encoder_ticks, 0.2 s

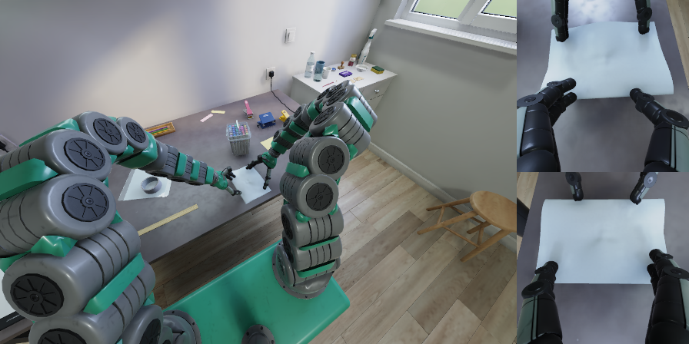R joints 14 14 27 25 -15 18 -39, 494 -297 17, -1 62 -79, 100 8 5, 126, tips 0 -75 145, 12 74 147, -12 74 147. L joints -30 13 11 30 66 7 -55, 496 -175 27, 2 -61 -79, -100 6 -7, 78, tips 0 48 145, 12 -46 146, -12 -47 147. Camera 16 -37 735, 54 -31 -78, -49 -87 0
2202,2204,2356,2336,1876,2258,1609,126,0,-75,145,12,74,147,-12,74,147,1710,2200,2178,2385,2800,2126,1425,78,0,48,145,12,-46,146,-12,-47,147

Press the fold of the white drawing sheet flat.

2205,2204,2357,2337,1874,2256,1606,126,0,-73,146,12,74,147,-12,74,147,1737,2204,2133,2371,2799,2149,1486,76,0,48,145,12,-45,146,-12,-45,147
